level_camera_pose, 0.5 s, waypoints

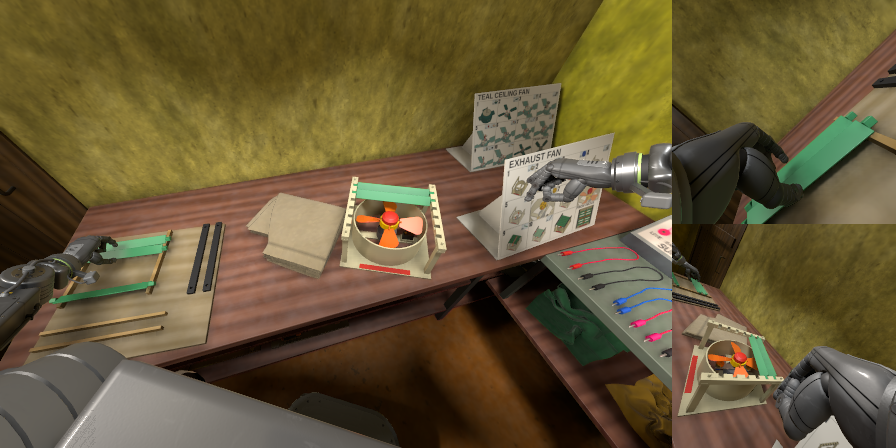R 405 332 364, -27 95 13, -60 -27 75, 0, tips 18 37 68, 15 40 104, 5 36 63, -8 34 56, -18 32 50. L -630 553 378, -7 90 42, 16 43 -89, 18, tips 13 -18 105, 13 -61 106, 5 -36 62, -8 -34 55, -18 -33 50. Base. Head 14 49. Camera 1414, 0 75 66, 100 0 0
R601583341473595513440473575000t500500500i500500500m500500500r500500500l500500500 L343638345493590542516543411018t500500500i500500500m500500500r500500500l500500500 B500500500 E500500

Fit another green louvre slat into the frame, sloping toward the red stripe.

Rt500500501i500500501 L342645348492590542515543411018l501501501
